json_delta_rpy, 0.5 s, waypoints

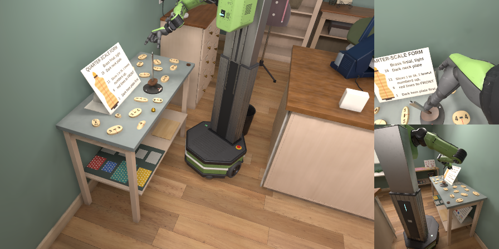R 380 -362 1061, 64 15 -75, 11 -99 -10, 71, tips 15 -12 123, 15 104 124, 6 43 74, -10 40 66. Base. Camera 1427 981 1811, -56 -52 -64, -72 69 6

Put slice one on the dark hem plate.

{"arm": {"position": {"x": -35.3, "y": -147.0, "z": -114.0}, "rotation": {"roll": -3.3, "pitch": 6.9, "yaw": -29.0}, "grip": 0.74, "thumb": {"thumb_x": 0.0, "thumb_y": -0.3, "thumb_z": 0.2}, "index": {"index_x": -0.1, "index_y": 1.6, "index_z": 0.2}, "middle": {"middle_x": 0.0, "middle_y": 0.0, "middle_z": 0.1}, "ring": {"ring_x": 0.0, "ring_y": 0.1, "ring_z": -0.5}}}
